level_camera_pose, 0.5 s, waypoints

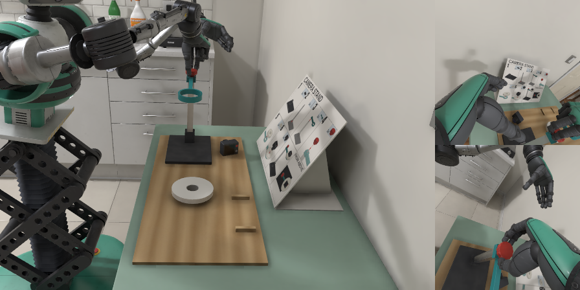R -70 344 1243, -1 100 -1, 23 1 97, 31, tips 14 23 124, 24 68 125, 6 69 126, -10 42 56, -22 42 51. L 1 292 1430, 1 46 -89, -100 -5 -3, 96, tips 15 12 123, 21 -106 124, 4 -106 125, -13 -107 122, -28 -104 102. Base. Camera 622, 2 44 90, 100 -5 0
R483586561499600499523501597031t500500500i500500500m500500500r500500500l500500500 L500573608501546411400495497096t500500500i500500500m500500500r500500500l500500500 B500500500

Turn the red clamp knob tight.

R482586561500600501596500529016t502517496i499492498m500491498r499500501l501500500
